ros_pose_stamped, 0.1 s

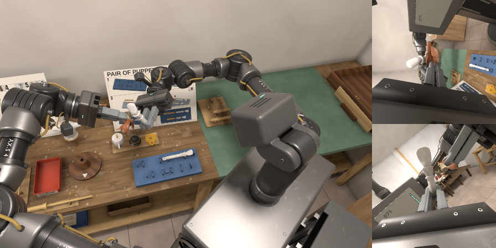R 416 22 449, -56 82 8, 72 53 -45, 13. L 464 62 475, -68 -65 -33, 31 14 -94, 2. Base. Camera 49 292 1047, 38 -47 -80, -73 -68 5
right_pose: {position: {x: 0.4163, y: 0.0222, z: 0.4492}, orientation: {x: -0.446, y: -0.511, z: -0.185, w: 0.711}}
right_gripper: {position: 0.0135}
left_pose: {position: {x: 0.4640, y: 0.0622, z: 0.4747}, orientation: {x: -0.361, y: -0.730, z: 0.546, w: 0.197}}
left_gripper: {position: 0.0016}
base: {forward: 0.0000, left: 0.0000, turn_left: 0.000}

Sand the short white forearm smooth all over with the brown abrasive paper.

right_pose: {position: {x: 0.4146, y: 0.0220, z: 0.4501}, orientation: {x: -0.446, y: -0.511, z: -0.186, w: 0.711}}
right_gripper: {position: 0.0000}
left_pose: {position: {x: 0.4690, y: 0.0712, z: 0.4999}, orientation: {x: -0.365, y: -0.740, z: 0.532, w: 0.193}}
left_gripper: {position: 0.0000}
base: {forward: 0.0001, left: 0.0000, turn_left: 0.000}
